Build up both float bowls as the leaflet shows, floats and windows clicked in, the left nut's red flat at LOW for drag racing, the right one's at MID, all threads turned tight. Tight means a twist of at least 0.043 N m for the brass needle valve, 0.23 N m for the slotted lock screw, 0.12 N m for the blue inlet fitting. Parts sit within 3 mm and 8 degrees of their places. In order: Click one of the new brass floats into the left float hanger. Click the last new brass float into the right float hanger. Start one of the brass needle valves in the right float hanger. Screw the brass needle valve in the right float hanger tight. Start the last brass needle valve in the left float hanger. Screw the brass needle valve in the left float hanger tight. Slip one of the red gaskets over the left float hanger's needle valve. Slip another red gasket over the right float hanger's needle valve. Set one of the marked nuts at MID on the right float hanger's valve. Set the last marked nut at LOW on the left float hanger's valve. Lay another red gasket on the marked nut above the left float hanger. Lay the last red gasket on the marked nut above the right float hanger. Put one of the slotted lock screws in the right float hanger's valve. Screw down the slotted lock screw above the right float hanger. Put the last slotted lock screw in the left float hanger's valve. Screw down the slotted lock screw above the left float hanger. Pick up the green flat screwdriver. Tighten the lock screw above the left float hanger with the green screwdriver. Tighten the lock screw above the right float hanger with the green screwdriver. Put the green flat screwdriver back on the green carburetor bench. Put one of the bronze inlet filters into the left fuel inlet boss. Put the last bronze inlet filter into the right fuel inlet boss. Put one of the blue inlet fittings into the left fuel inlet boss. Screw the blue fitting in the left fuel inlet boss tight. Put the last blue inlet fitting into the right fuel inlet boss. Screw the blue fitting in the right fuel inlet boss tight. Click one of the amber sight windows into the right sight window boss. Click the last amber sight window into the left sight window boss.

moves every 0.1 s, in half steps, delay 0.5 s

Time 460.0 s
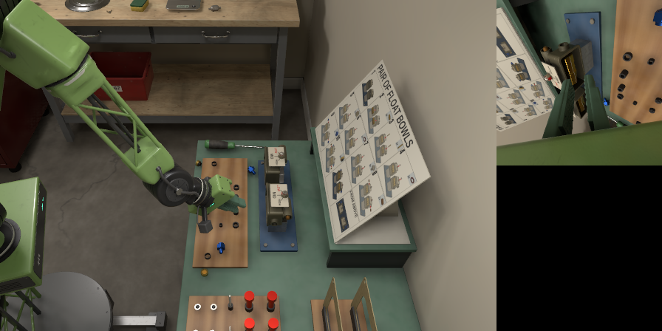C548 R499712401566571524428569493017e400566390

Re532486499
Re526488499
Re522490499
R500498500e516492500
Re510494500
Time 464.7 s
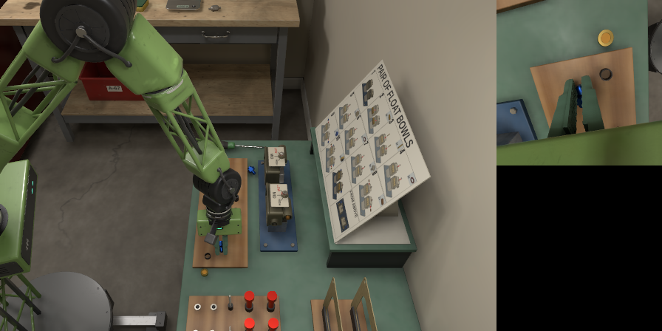C548 R484742383502596474400500493010e439575398

R522484591500430494500
R522484591500430496500
R522484591500430496500
R524484593500430494500
R524482593500432494500
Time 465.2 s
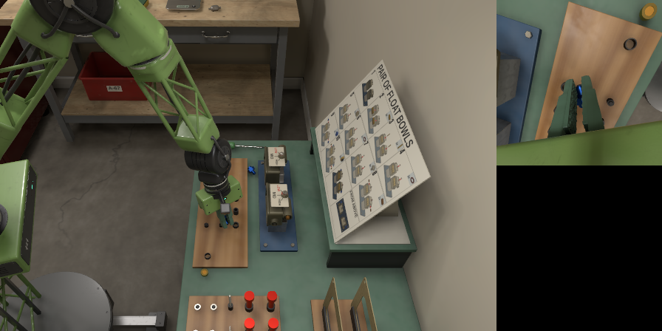C548 R489736403520596479420503441010e432569409

R522482595500432494500
R522482595498430494500
R524480595498430494500
R524480595496430494500
R524482595496430492500
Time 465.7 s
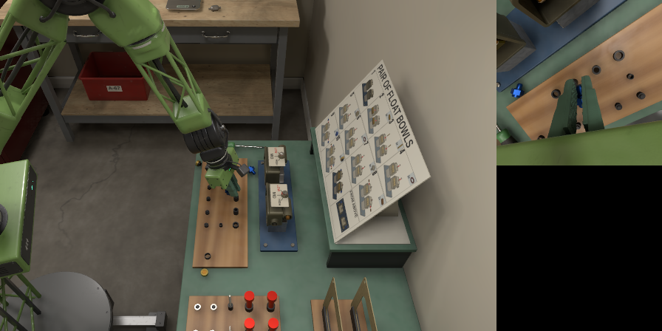C548 R495731429533594496475505403010e427567419

R524482593494432492500
R528480591492432492500
R530482587490432492500
R542486573488432490500
R557488559486434488500
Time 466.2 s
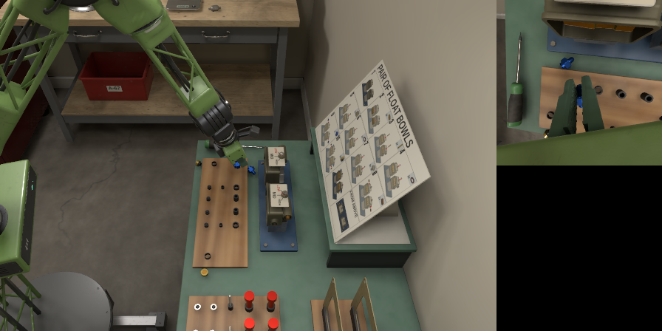C548 R500727452535593514535501406010e425567427

R575492536484436488500
R588496516482442486500
R580498496484454488500
R558500481488468490500
R533500471494482494500
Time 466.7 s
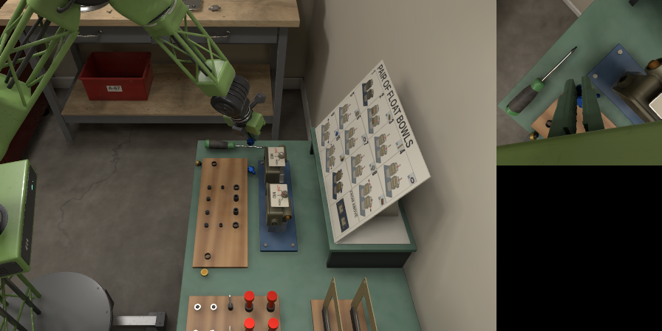C548 R509723478527592527588487454010e427571436

R511500470
R502500482
R500500494
hold
hold
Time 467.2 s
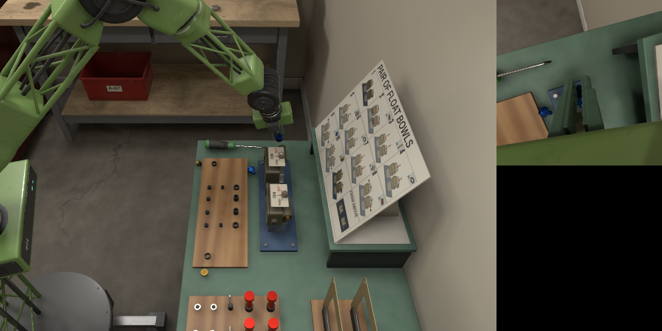C548 R529722478525593526597474499010e436580436

hold
R498500496
R498500490498500500500
R498498488
R500500490
R500500490
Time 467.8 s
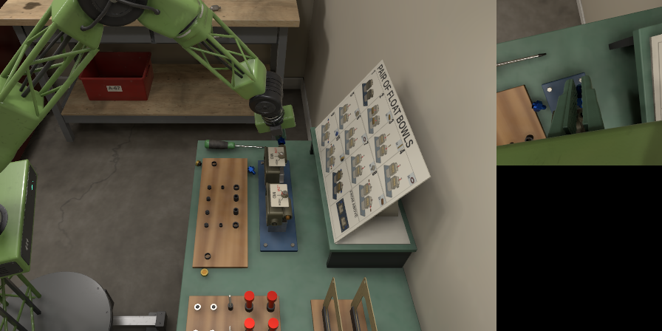C548 R529722475525593526597474500010e437580434

R500500490
R500500490
R500500490
R500500500
hold
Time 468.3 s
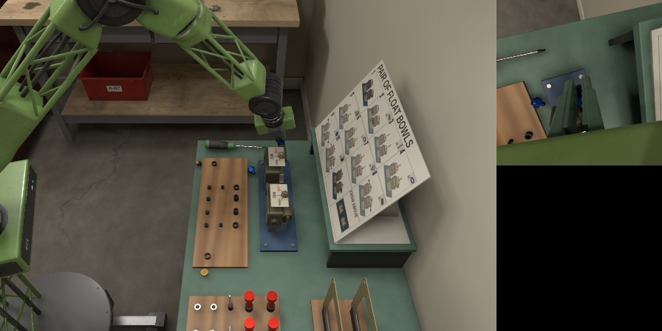C548 R529722473525593525597474500010e437579433

R500500502
hold
hold
hold
R500498502500500488500
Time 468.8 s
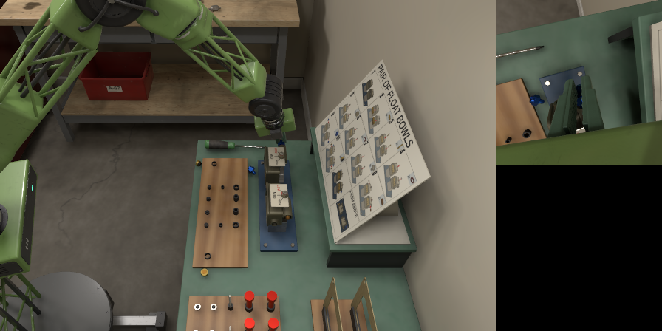C548 R529722472525593525597474500010e437579432

R502498502501500476500
R502498500501500478500
R500498498500502490500
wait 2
R498500500500500500510
R498500500500500498508
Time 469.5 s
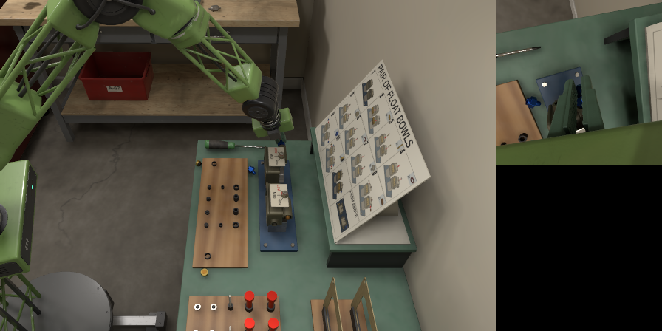C548 R529722472534591526594465500010e436578432

hold
hold
hold
hold
R492480506498502496500
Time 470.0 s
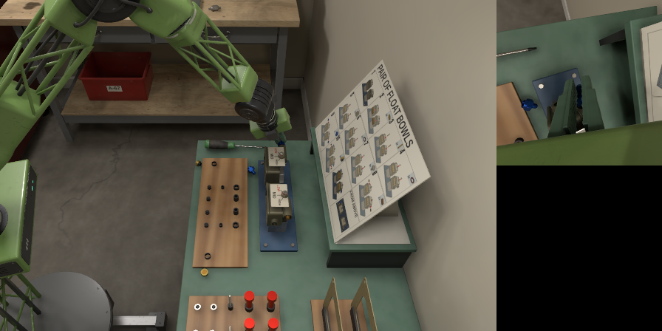C548 R530722472538589526592461500010e435577432

R486464510496506492514
R490472506496506488500
R500494500494506488500
R504502502496506490500
R502496506496506488500
R502500498494506488500
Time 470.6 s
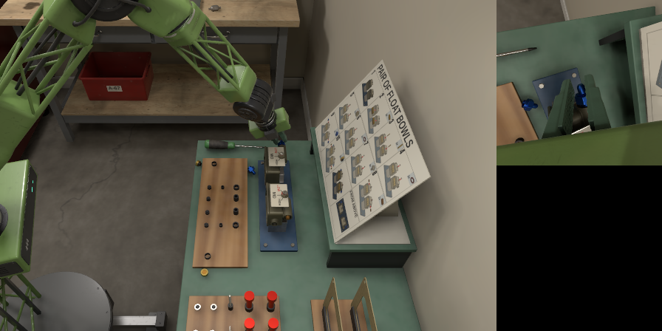C548 R529720472540588525591459499018e433575433

R500502494492508490500
R500502496492508490500
R502500500492508488500
R504502498485514478500
R506504496475520469500
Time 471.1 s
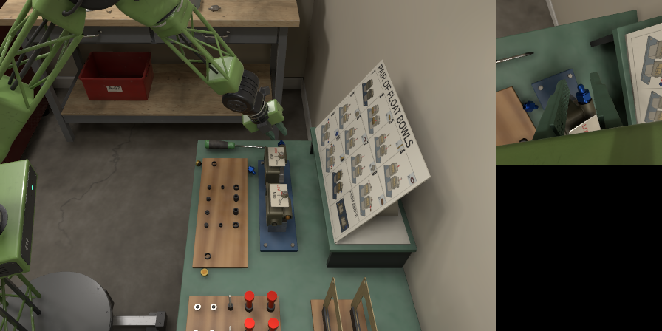C548 R528717473551584519586449496032e429573436

R506504498465524469500
R504502492457528469500
R502502492453532469500
R502502494451536473500
R502502492449542477500
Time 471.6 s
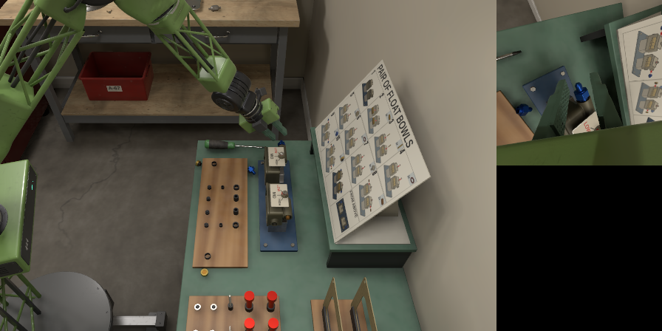C548 R529717472563577507578437494032e428573442

R500500492446548479500
R498500494448552485500
R496502496454556489500
R496502494460562491500
R494504496466564497500
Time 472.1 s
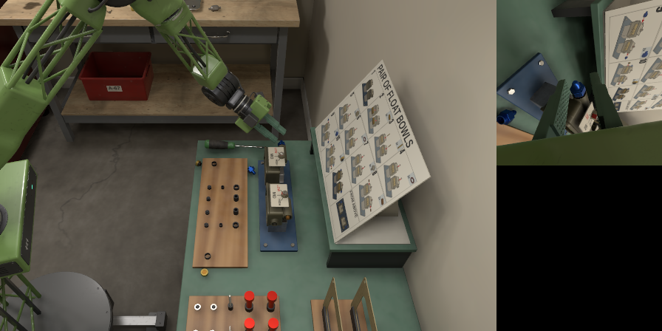C548 R530717471577551462557418505032e430586463

R492504496472562501500
R494502494480556504500
R496504488488546504500
R499502478494532502500
R501500472496520502500
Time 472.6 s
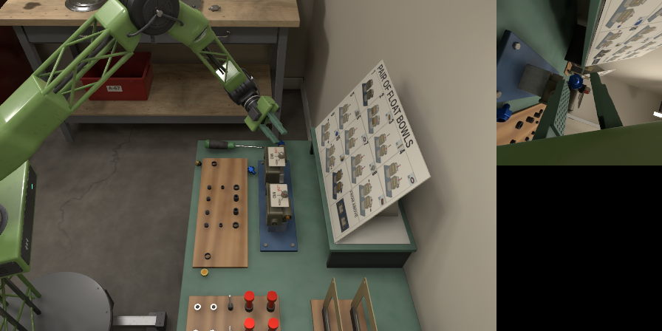C548 R529717469548515414552416515032e442616483

R501500472
R501502478
hold
R500500498
hold
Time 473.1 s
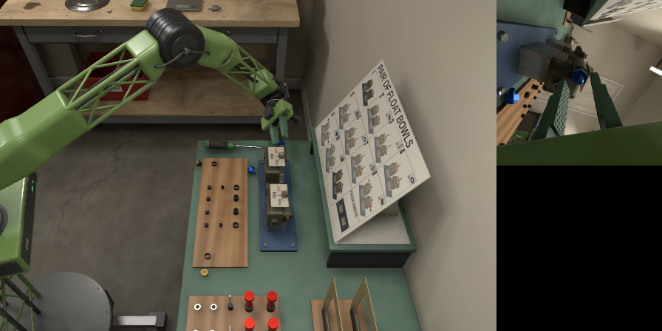C548 R528718467506501400559419502032e454638483

hold
hold
hold
R502502500500500500485
hold
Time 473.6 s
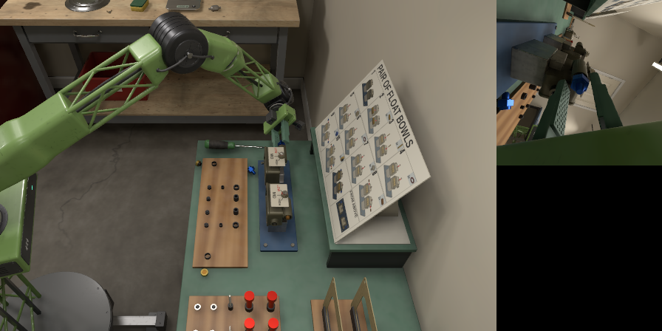C548 R528718461500500400560420500032e456639480

R500500500
hold
hold
hold
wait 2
R500502500500500494494
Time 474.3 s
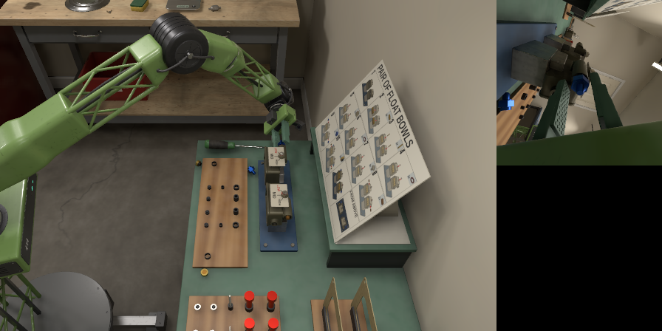C548 R528718461500500400560420500032e456639480

R500502500499500466500
R500502502500500436500
R500502502500500422500
R500502502500500420500
R500500500500500420500
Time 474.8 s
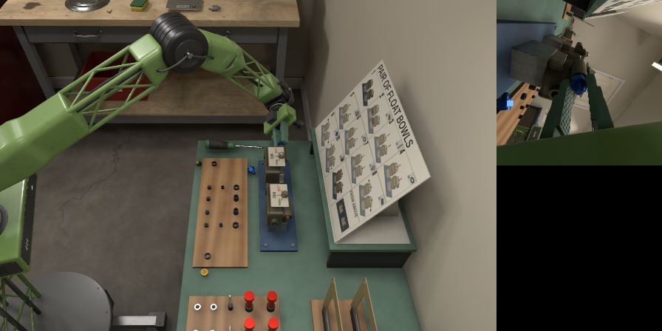C548 R528718461500500400559419500022e456639480

R500500502500500420500
R500500502500500420500
R500500502500500420500
R500500502500500420500
R500500502500500422500
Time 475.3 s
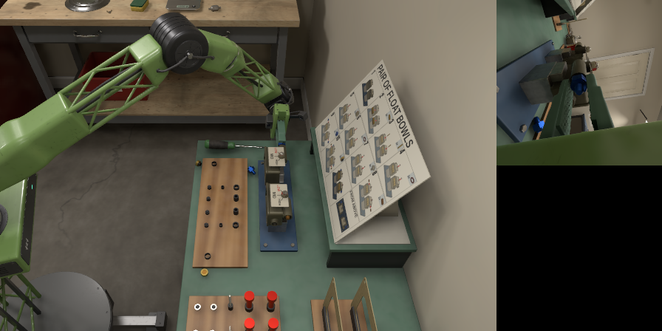C548 R528718461500500400500400500022e456639480

R500500502500500422500
R500500502500500420500
R500498502500500420500
R498498502500500422500
R498498502498500422500
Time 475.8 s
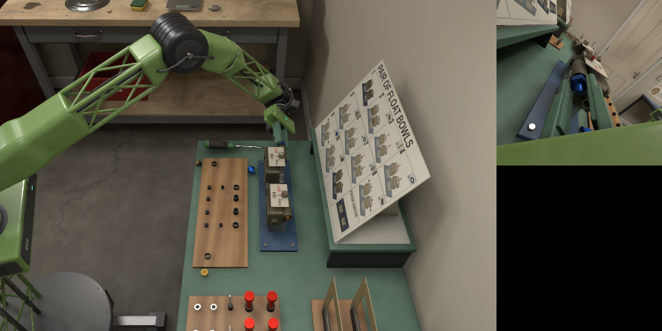C548 R528718461500500400430428500022e456639480

R498498502498502420500
R498498502500502420500
R498498502500500420500
R498498502500500422500
R498498502500502422500
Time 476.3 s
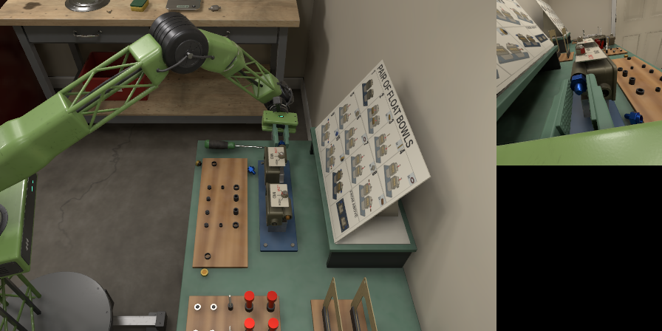C548 R528718461500500400400496500022e456639480

R498498502500500420500
R498500502500500420500
R496500502500502422500
R496500502500502422500
R496500502500500420500
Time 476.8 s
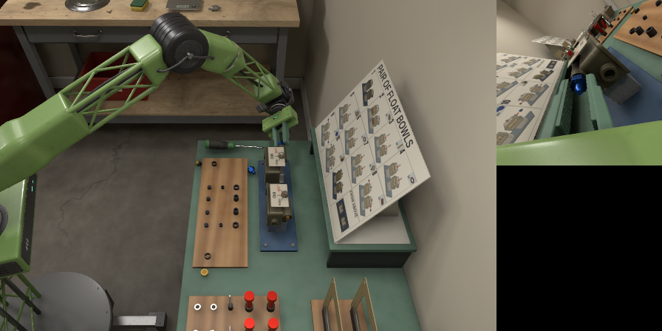C548 R528718461500500400425567500022e456639480

R496500502500502420500
R496500502500502422500
R496500502500500422500
R496500502500500420500
R496502502500502420500
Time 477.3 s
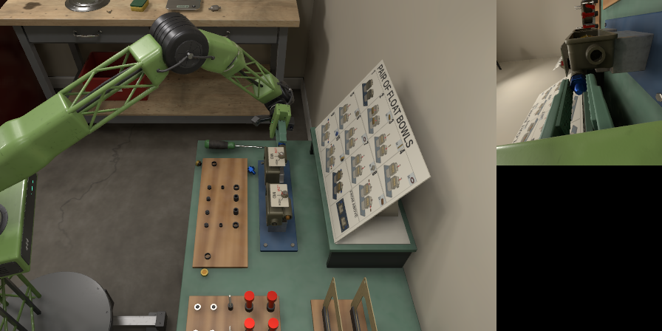C548 R528718461500500400493600500022e456639480

R496502502500502422500
R498502502500500422500
R498502502500500420500
R498502504500500420500
R498502504500500422500
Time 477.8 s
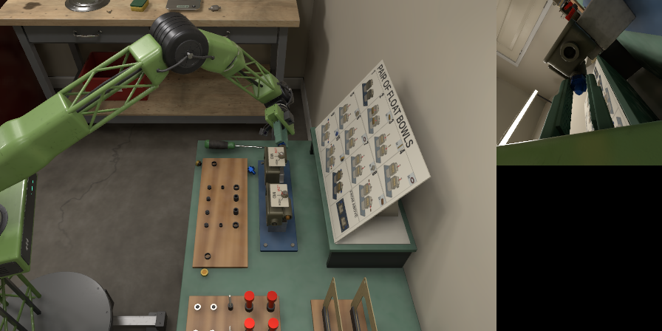C548 R528718461500500400564577500022e456639480

R498502502500500422500
R498502502500500420500
R498502504502500430500
R498502504501500462500
hold
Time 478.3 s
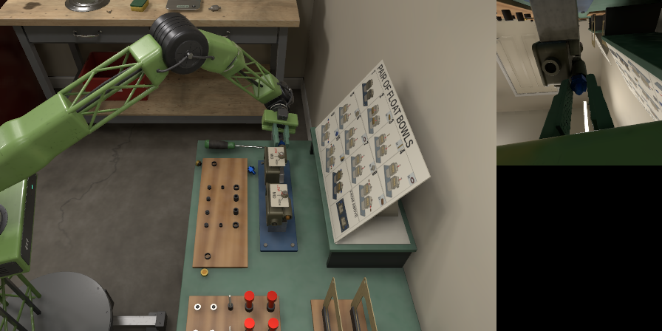C548 R528718461500500400599511500022e456639480

hold
R500500500500500500500
hold
hold
R500500502
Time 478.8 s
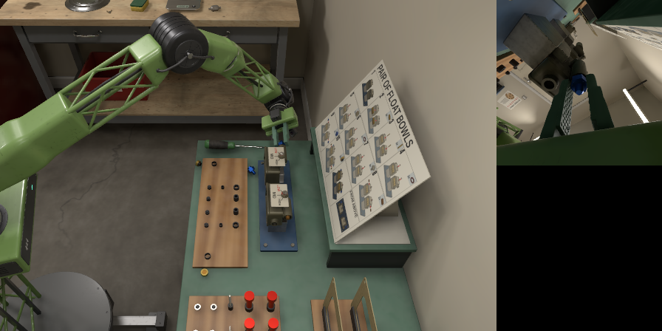C548 R528718461500500400590457500022e456639480

hold
R500500502500500500511
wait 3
R500500500500500518500
R498502500501500550500
R498502500500500568500
R500500500500500574500
R500500500500500578500
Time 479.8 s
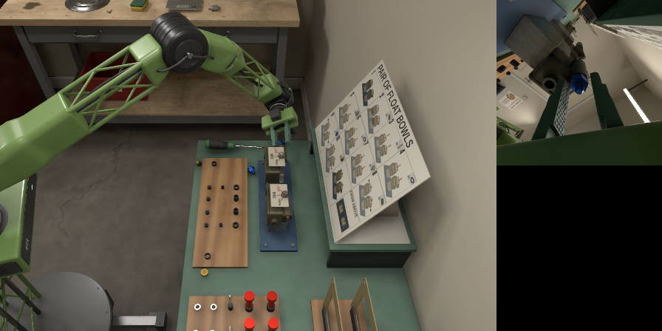C548 R528718461500500400590456500033e456639480

R500500500500500580500
R500500500500500580500
R500500500500500580500
R500500500500500580500
R500500500500500580500
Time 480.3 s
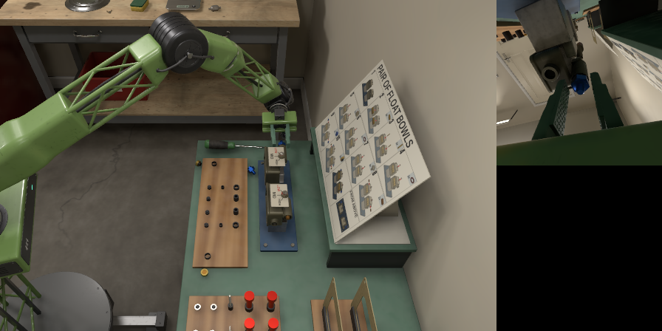C548 R528718461500500400600494500033e456639480

R500500500500500578500
R500500500500500578500
R500500500500500580500
R500500500500500580500
R500500500500500580500
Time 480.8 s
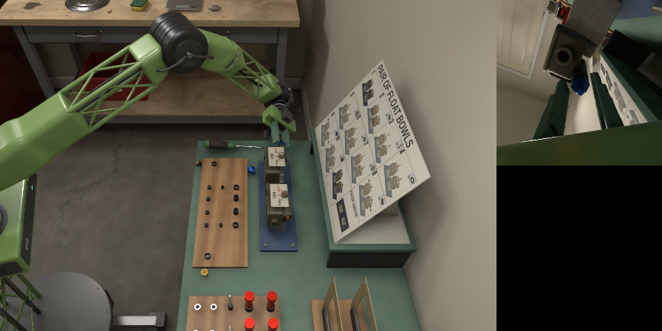C548 R528718461500500400570571500033e456639480

R500500500500500580500
R500500500498500580500
R500500500498500580500
R500502500500500578500
R500500500500500578500
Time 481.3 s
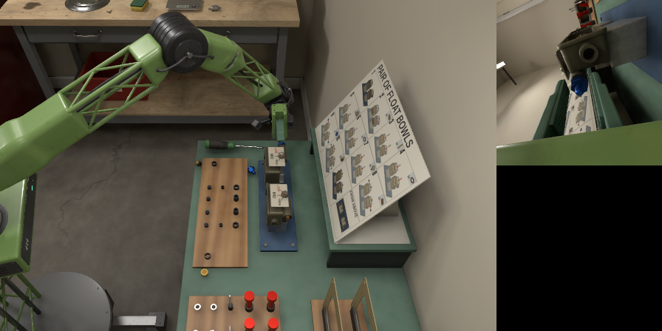C548 R528718461500500400501600500033e456639480

R500500500500500580500
R500500500500500580500
R500500500500500580500
R500500500500500580500
R500500500500500580500
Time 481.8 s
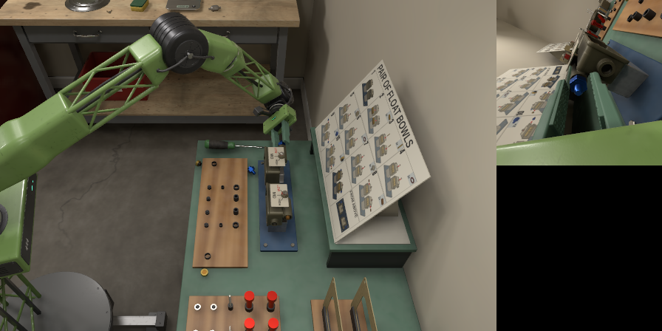C548 R528718461500500400431572500033e456639480

R500500500500500580500
R500500500500500578500
R500500500500500578500
R500500500500500580500
R500500500500500580500
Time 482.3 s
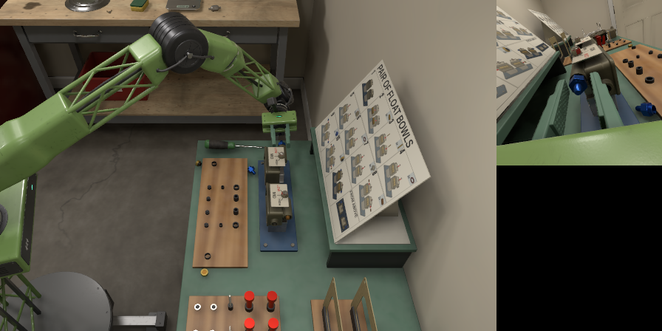C548 R528718461500500400400502500033e456639480

R500500500500500580500
R500500500500500580500
R500500500500500580500
R500500500500500580500
R500500500501500560500
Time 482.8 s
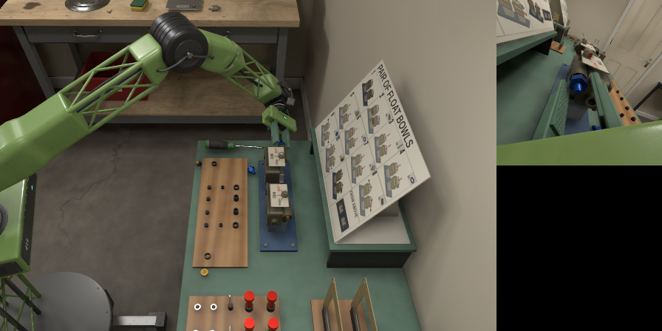C548 R528718461500500400427432500033e456639480

R500500500499500528500
hold
hold
R500500500500500498484
hold
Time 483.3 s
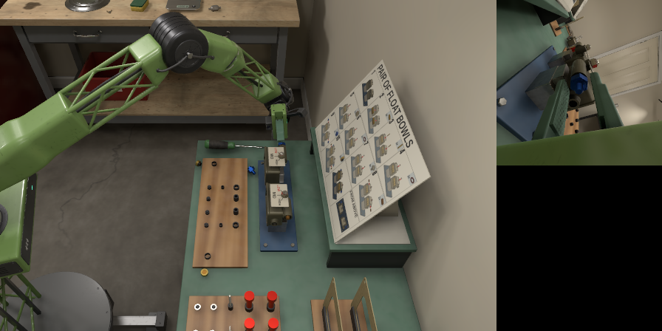C548 R528718461500500400488401500033e456639480

hold
hold
hold
R500500500500500500494
R500500500500500482500
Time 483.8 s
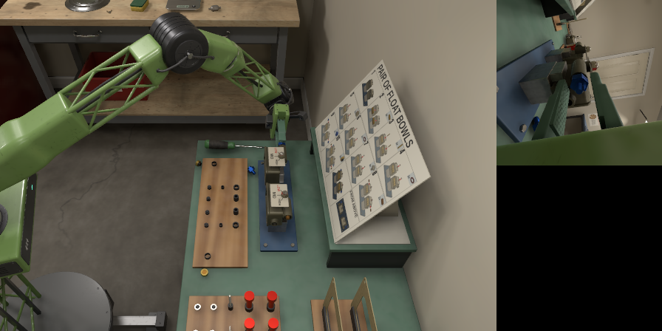C548 R528718461500500400508400500033e456639480

R500500500501500450500
R500500500500500428500
R500500500500500420500
R500500500500500420500
R500500500500500420500
R500498500500500420500
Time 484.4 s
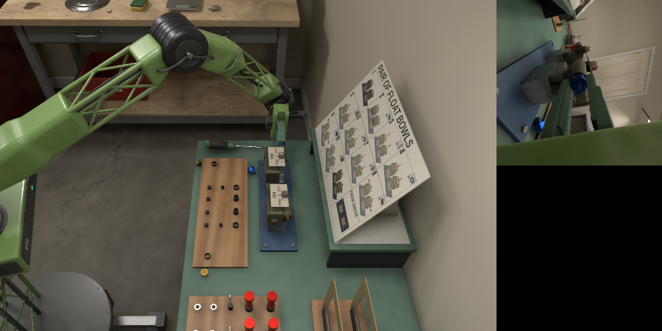C548 R528718461500500400502400500022e456639480

R500498500500500420500
R500498500498500420500
R500498500498500420500
R498498500500500420500
R498498500500500420500
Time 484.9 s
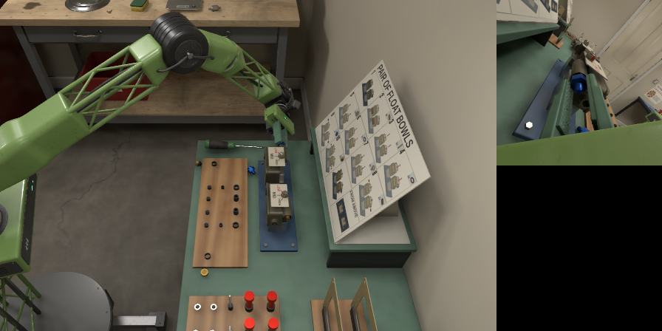C548 R528718461500500400434425500022e456639480

R498498500500502422500
R498498500500502422500
R498498500498500420500
R498498500498500420500
R496498500500502420500
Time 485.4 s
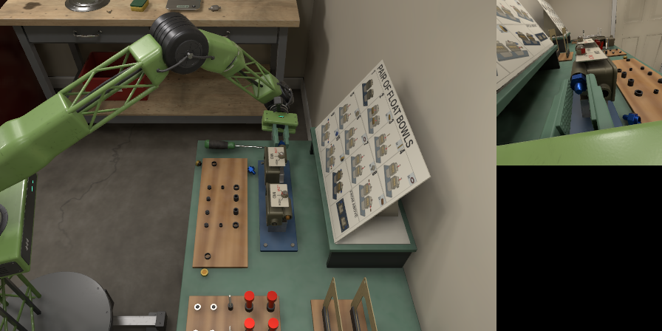C548 R528718461500500400400493500022e456639480

R496498500500502420500
R496498500500502420500
R496498500500502420500
R496500500500502420500
R496500500500502420500
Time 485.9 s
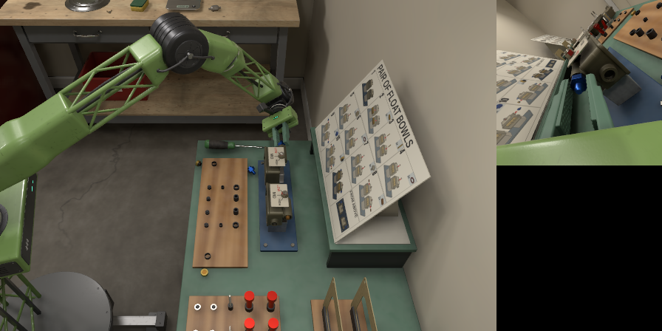C548 R528718461500500400424565500022e456639480

R496500500500502422500
R496500502500502422500
R496500502500502420500
R496502502500500420500
R496502500500500420500
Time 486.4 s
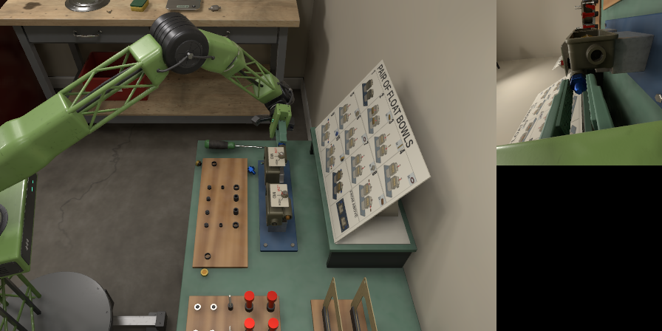C548 R528718461500500400491600500022e456639480

R496502502500502420500
R496502502500502422500
R496502502500502422500
R496502502500500420500
R498502502500500420500
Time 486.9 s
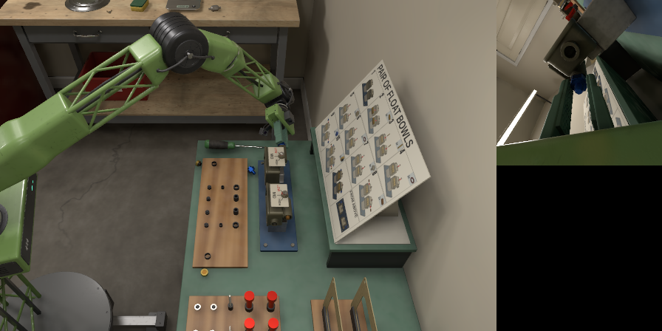C548 R528718461501500400563578500022e456639480

R498502502500502420500
R498502502500500422500
R498502502501500446500
R498502502501500478500
hold
